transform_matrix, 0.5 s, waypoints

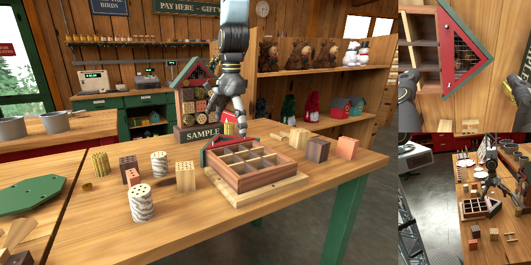R 561 -208 132, 5 -2 -100, 82 -56 6, 152, tips 0 -90 176, 30 124 157, 0 87 178, -30 124 157. Base. Camera 272 388 325, 55 -77 -33, -82 -57 -5
matrix: 0.565 0.823 0.054 0.561 0.825 -0.565 -0.023 -0.208 0.012 0.058 -0.998 0.132; gripper: 0.152; thumb: 0.000 -0.090 0.176; index: 0.030 0.124 0.157; middle: 0.000 0.087 0.178; ring: -0.030 0.124 0.157
base: 0.000 0.000 0.000

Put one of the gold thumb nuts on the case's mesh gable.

gripper: 0.119; thumb: 0.000 -0.074 0.176; middle: 0.000 0.067 0.178
